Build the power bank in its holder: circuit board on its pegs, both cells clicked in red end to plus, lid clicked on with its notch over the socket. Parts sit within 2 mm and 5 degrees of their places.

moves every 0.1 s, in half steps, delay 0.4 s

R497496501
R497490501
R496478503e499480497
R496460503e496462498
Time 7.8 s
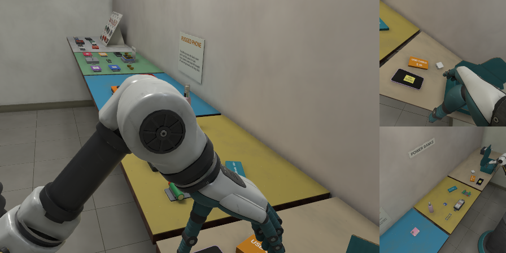C522 R519576333500600500597500525096t515488623i521606624m504606625r487607622l472604602e437581325

R496446503e496448500
R496442503e500446500
R497448501e498450499
R499454502e496454498
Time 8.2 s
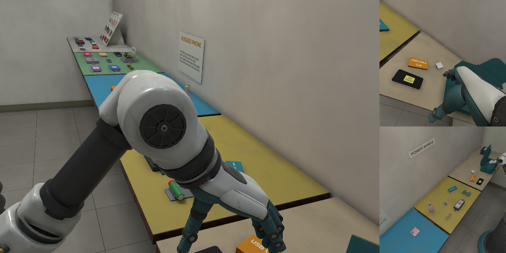C522 R519573333500600500597500525096t515488623i521606624m504606625r487607622l472604602e438580325

R499458502e495456497
R497456501e496454498
R497458501e496456496
R496460503e495458497
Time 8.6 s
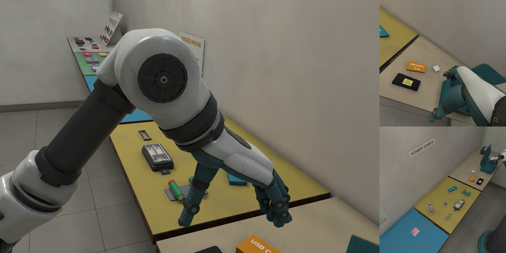C522 R518562333500600500597500525096t515488623i521606624m504606625r487607622l472604602e438568325

R496468503e493464496
hold
hold
hold
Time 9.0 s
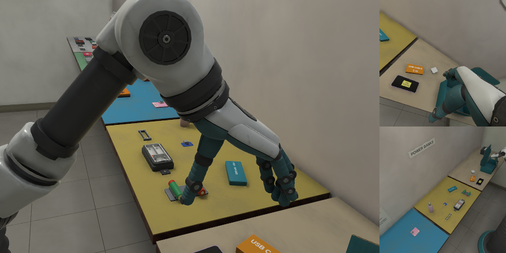C522 R519554333500600500597500525096t515488623i521606624m504606625r487607622l472604602e437559326

hold
hold
hold
R496466503
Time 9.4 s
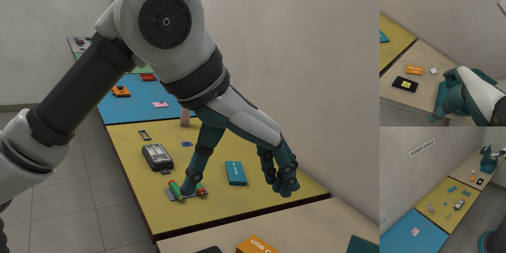C522 R519551333500600500597500525096t515488623i521606624m504606625r487607622l472604602e436555326

R497442501
R497432501
R496442503
R496462503
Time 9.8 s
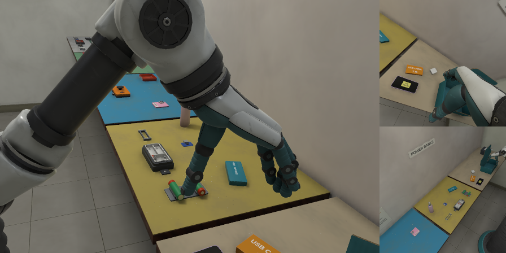C522 R519551333500600500597500525096t515488623i521606624m504606625r487607622l472604602e436555326

hold
hold
hold
hold
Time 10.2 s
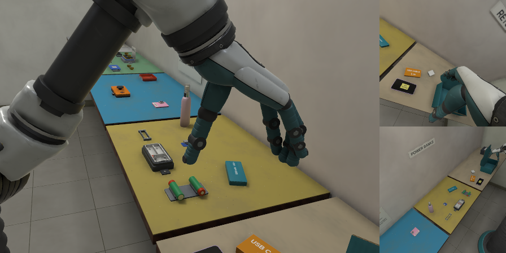C522 R519539333500600500597500525096t515488623i521606624m504606625r487607622l472604602e441548327

hold
R496492504
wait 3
B500500501
B502500505
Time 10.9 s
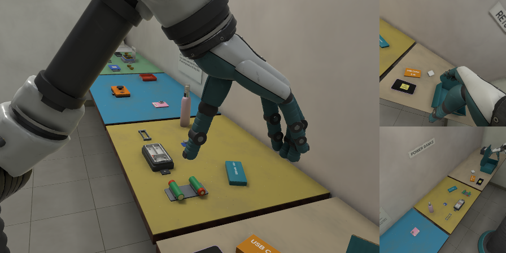C522 R518538333500600500597500525096t515488623i521606624m504606625r487607622l472604602e441547328

B504501513
B507502521
B510503530
B513503537
B515504544
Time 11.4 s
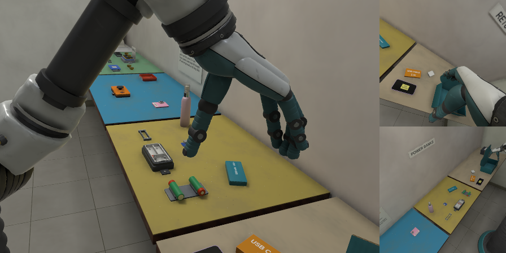C522 R519538334500600500597500526096t515488623i521606624m504606625r487607622l472604602e442547328

B518505551
B520505559
R496496503 B521506564
B523507569
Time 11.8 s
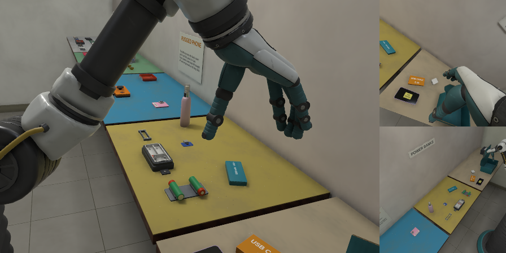C522 R526538350500600500594500534096t515488623i521606624m504606625r487607622l472604602e450547338

B525507572
B526507577
B527508580
R496496500501500498500 B528509583
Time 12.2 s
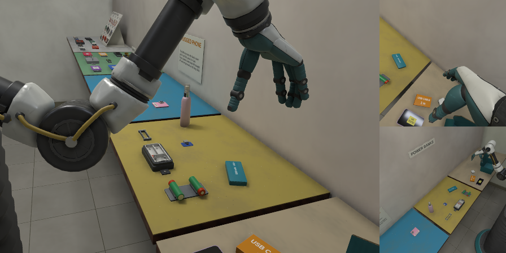C522 R536538383500600500587500549096t515488623i521606624m504606625r487607622l472604602e463547359

B528509584
B528508584
B528508584
B528508583
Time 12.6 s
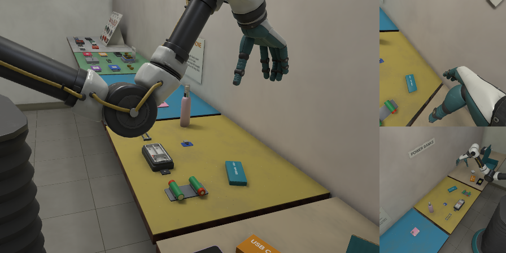C522 R541538430500600500574500567096t515488623i521606624m504606625r487607622l472604602e476547390

B527508581
B526508578
B525508575
B524507570
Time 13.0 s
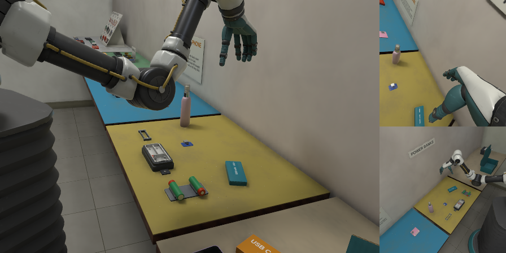C522 R534538482500600500555500584096t515488623i521606624m504606625r487607622l472604602e480547427

B522506566
B520506560
B518505554
B516504548
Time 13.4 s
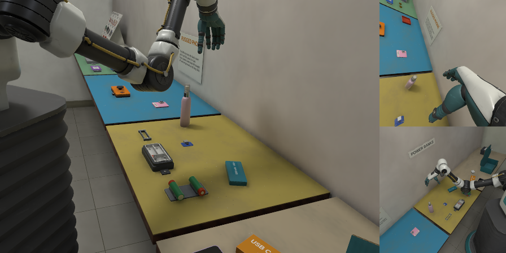C522 R516538528500600500534500594096t515488623i521606624m504606625r487607622l472604602e477547461

B513503540
B511503532
B508502524
B505501516
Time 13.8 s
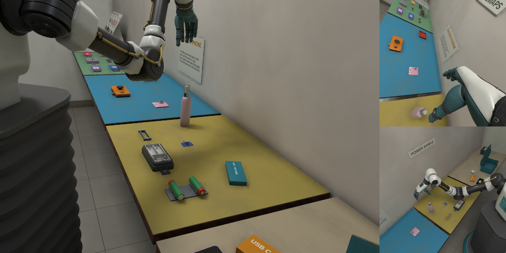C522 R495538559500600500516500599096t515488623i521606624m504606625r487607622l472604602e468547487

B503501508
hold
hold
hold
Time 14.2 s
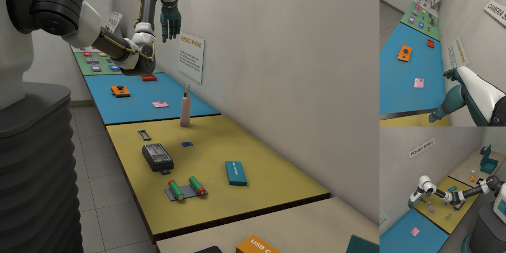C522 R480538575500600500506500600096t515488623i521606624m504606625r487607622l472604602e462547500

hold
hold
hold
Ri499500500m500490500r500497501
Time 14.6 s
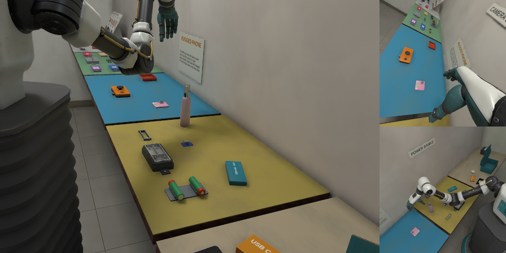C522 R478538577500600500504500600096t515488623i521606624m504606625r487607622l472604602e461547502

Ri497500500m500466493r500476499l501488505
Ri495500500m501445471r501442481l505457504
Ri495500500m502451457r502440455l507438480
Rm502474462r503463450l505451456
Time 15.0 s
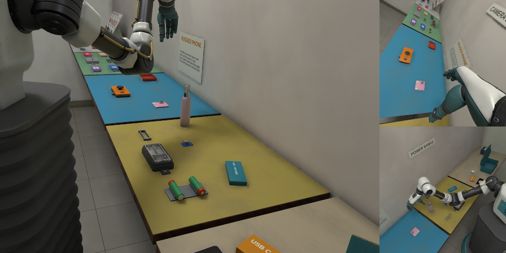C522 R478538577500600500504500600096t515488623i521606624m504606625r487607622l472604602e460547502

Rm501492480l503479458
Rm500498493
Rm500500495l500501492
Rm500500496r500500498l500500496
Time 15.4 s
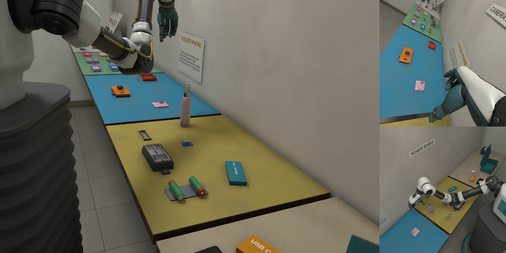C522 R478538577500600501504499600075t515488623i517605624m505551598r488550602l476560605e461547502

Rr500501496l500500497
Rr500500498
Rr500500498
hold
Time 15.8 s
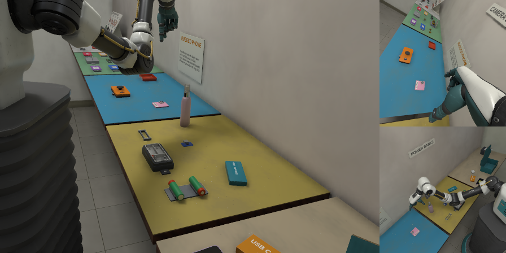C522 R478538577500600500505500600071t515488623i515605624m506543577r490540570l479539562e461547502

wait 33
R495512482500486500500t500510501i500484501
R494532463498470499500t500512501i500483498
R493554443498454499500t500513501i500485495
R490566430500442500500t500510497i501487483
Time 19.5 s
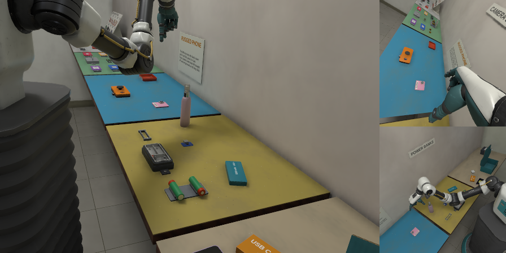C522 R478538577500600500504500600071t515488623i515605624m506543575r490540566l479539559e461547502

R488574420500434500500t500511490
R489574419499432502500t501513483i500497492
R496574418499432502500t501511489i499500500
R505572418499434502500t500511500i502489496m500500498r500501498l500501499
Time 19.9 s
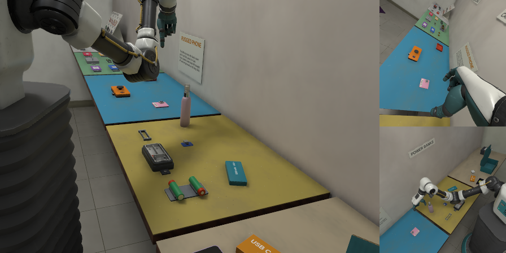C522 R477545571501600500486500599051t515500624i515588622m506543575r490540566l479539559e468552494

R517570419499436502500t499500499i500498498m500500499r500501500l501500500
R528568420499438502500t499502498i500497500r500500499
R534568421499440502500t500496495i499506501m500500501r500500501l500500501
R538566423499442502500t500498496
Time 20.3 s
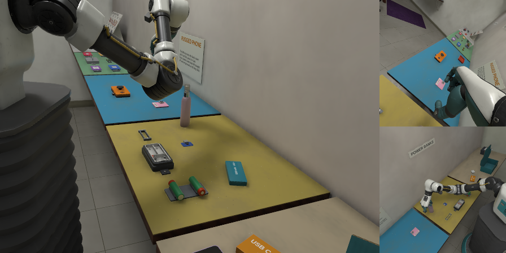C522 R476561555501600500442501581031t516515610i515579610m506543575r490540566l479539559e487555470

R537562425499444502500
R534554432500448500500t500499499
R527542446500460500500
R519530462500472500500
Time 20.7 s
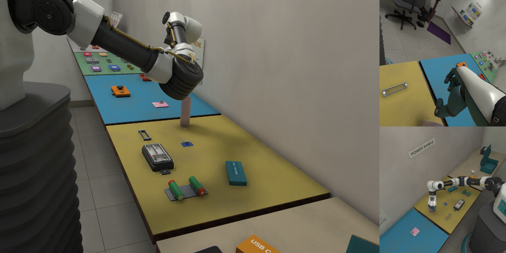C522 R481576538501600500412501548026t516518609i516575608m506543574r490540565l479539559e499546453

R508514479500484500500
hold
hold
hold
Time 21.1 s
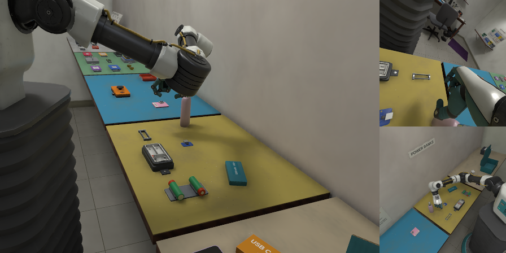C522 R489588524500600500401500514030t516516607i516578608m506543574r490541566l478539560e502542446

hold
hold
R499498502
hold
hold
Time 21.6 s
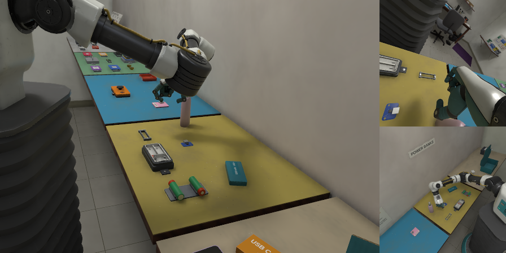C522 R490590522500600500400500507030t516516607i516578608m506543574r490541566l478539560e502542445

hold
R509508487500490500500
R520522472500480500500
R536538455498466499500
R546548442498456499500
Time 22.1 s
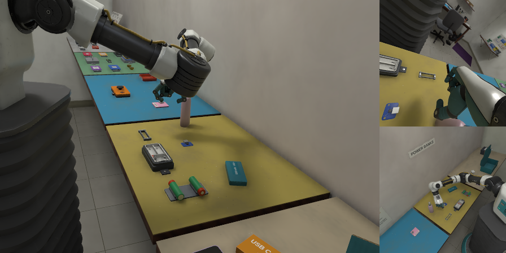C522 R490590522500600500400500507030t516516607i516578608m506543574r490541566l478539560e502543446

R551556438500452500500
R550562440500454500500
R540568451500462500500
R528570462498472499500
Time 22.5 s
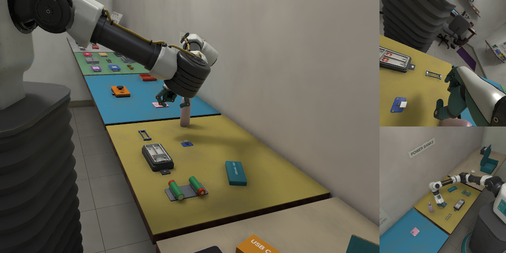C522 R494594517500600500400500494030t516516607i516578608m506543574r490541566l478539560e502544445

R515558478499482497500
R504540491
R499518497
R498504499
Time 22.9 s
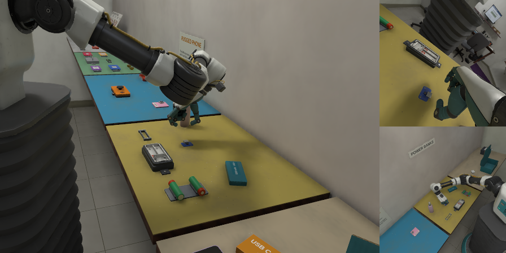C522 R505608505499600500407499463030t516516607i516578608m506543574r490541566l478539560e499549445

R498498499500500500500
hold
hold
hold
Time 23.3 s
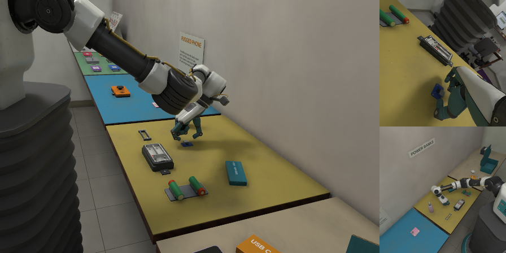C522 R507618502500600500410500456030t516516607i516578608m506543574r490541566l478539560e495555446

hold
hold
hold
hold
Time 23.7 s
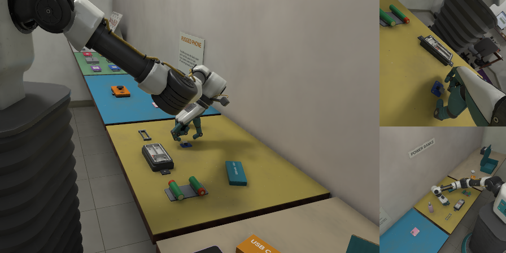C522 R507618502500600500410500456030t516516607i516578608m506543574r490541566l478539560e494556447

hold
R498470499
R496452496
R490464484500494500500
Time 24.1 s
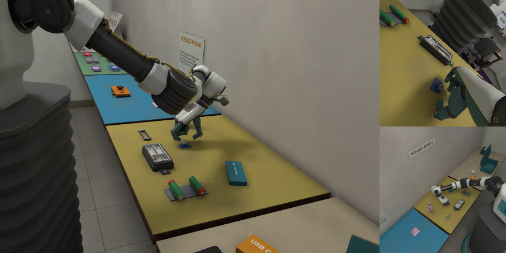C522 R507618502500600500410500456030t516516607i516578608m506543574r490541566l478539560e494556447

R485496472500490500500
R486522478
R494532490
R495526497
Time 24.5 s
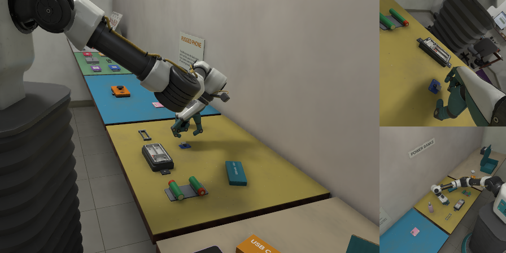C522 R507613502500600500410500456030t516516607i516578608m506543574r490541566l478539560e497552445

R497508501
hold
hold
hold
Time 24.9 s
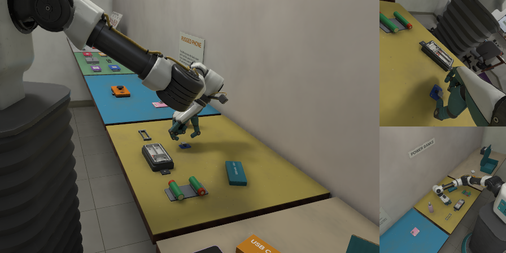C522 R505616498500600500412500452030t516516607i516578608m506543574r490541566l478539560e497552442

R498504499
R498512499
R498518499
R498516499
R498512499
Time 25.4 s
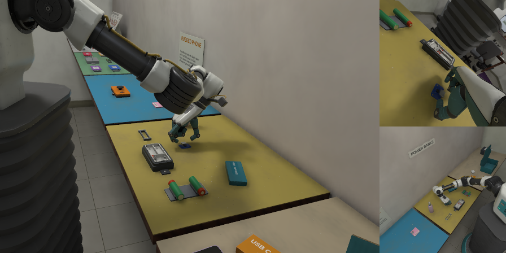C522 R505618498500600500412500452030t516516607i516578608m506543574r490541566l478539560e497553442

R498508499
R498504499
hold
hold
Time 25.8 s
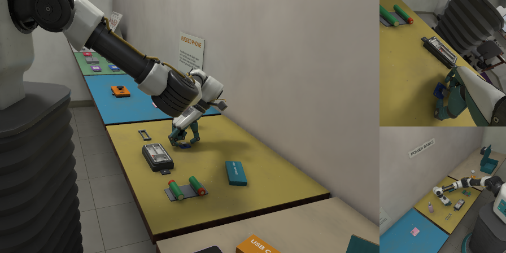C522 R505621498500600500412500452030t516516607i516578608m506543574r490541566l478539560e495556443

Rt501505499i501495500
hold
hold
Rt500503500i500495501
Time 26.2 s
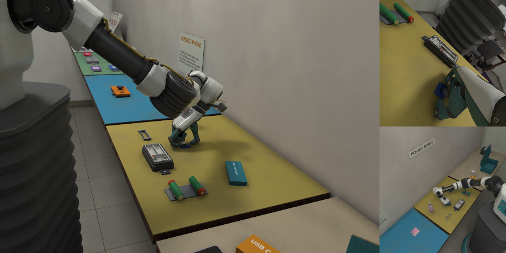C522 R505622498500600500412500452030t516516607i516578607m506543574r490541566l478539560e494557443

hold
Rt500502501i500496501
Rt500502500i500495500
hold
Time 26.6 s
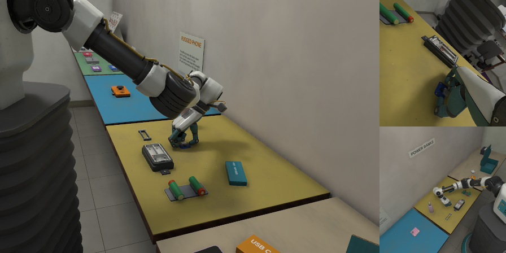C522 R505622498500600500412500452024t517521606i516576607m506543574r490541566l478539560e494557443

Rt500499500i500500501
Rt500501500i500498500m500500499r500500499l500500499
Rt501503499i501495499m500500497r500500497l500500497
Rt501505498i501493498l501500497
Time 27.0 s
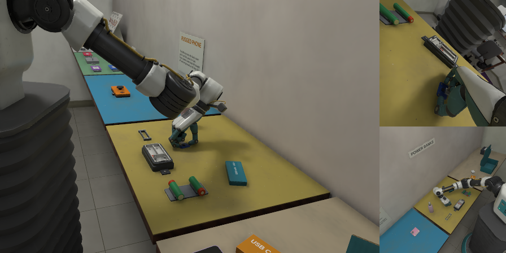C522 R505622498500600500412500452020t516523606i517573607m506543574r490541566l478539560e494557443

Rm500500497r500500497
Rm500500497r500500497l501501498
Rm500500497l501501498
Rm500500497r500500497l500500498
Rm500500497r500500497l500500498
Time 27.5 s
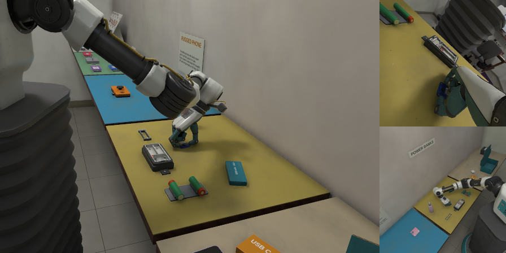C522 R505622498500600500412500452020t517523606i517573607m506543572r490541563l479539557e494557444

hold
R500494500t500506499m500500497r500501497l500501498
R500484500
R496466503
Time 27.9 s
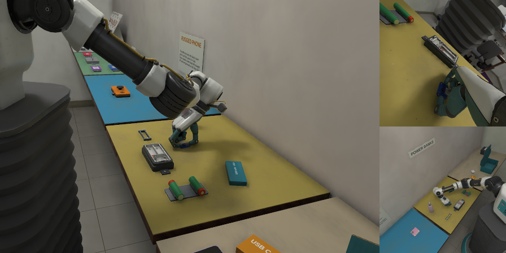C522 R505622498500600500412500452020t517522606i517573607m506544568r490541560l479540555e494557443

R494450504500504500500m500501498r499501499l500501499
R479436516500514500500
R457430537500528500500
R439436557500542500500
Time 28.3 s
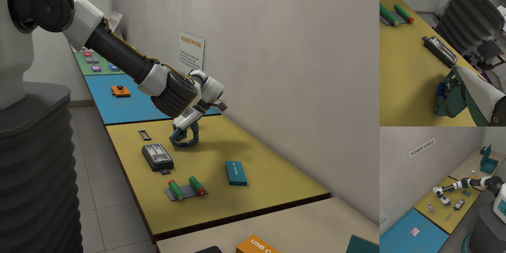C522 R505621498500600500412500452020t517522607i517572607m506544565r491541557l479541552e494556443

R428454569500550500500
R432474565502548501500
R448484550502536501500
R469490531502524501500
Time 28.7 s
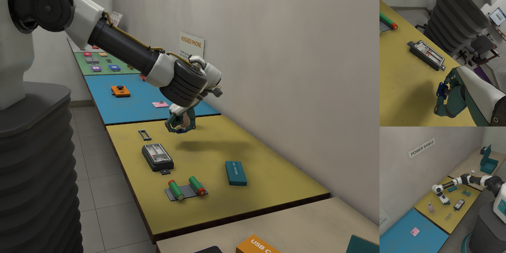C522 R500608504501600500407500464021t517522607i517572607m506545563r490542556l478542552e500548441

R484496514
hold
hold
hold
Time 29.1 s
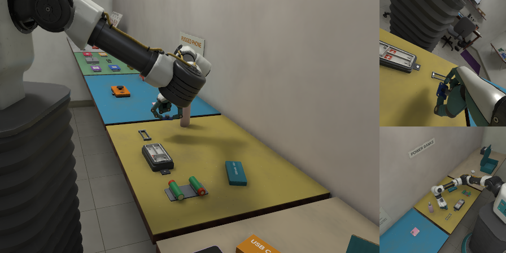C522 R488603516501600500400501494021t517522607i517572607m506545563r490542556l478542552e499549443

B500501498
B502502491
R498496499 B504505481
B505508471
B507510462
